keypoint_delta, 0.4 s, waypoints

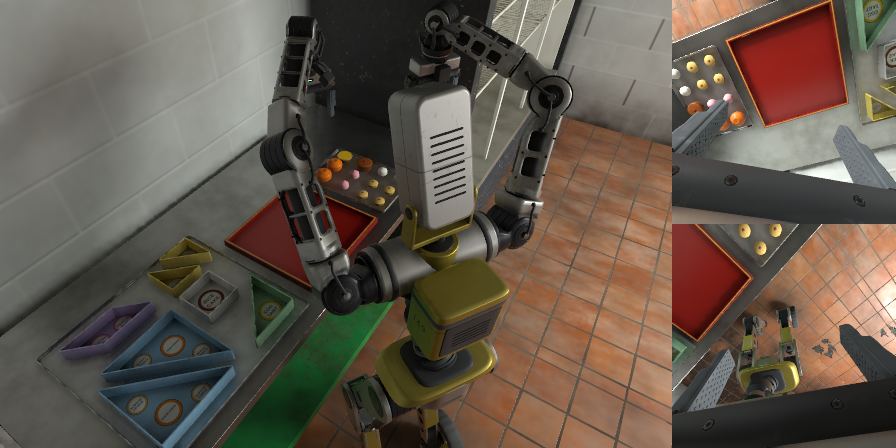R 225 599 1032, 0 100 0, 91 0 41, 110. L -77 607 992, 0 100 0, -91 0 -42, 110. Base. Camera 1031, -1 70 71, 100 1 0

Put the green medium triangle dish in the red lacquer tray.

R500500500 L432597501581500429516487516 B500500500
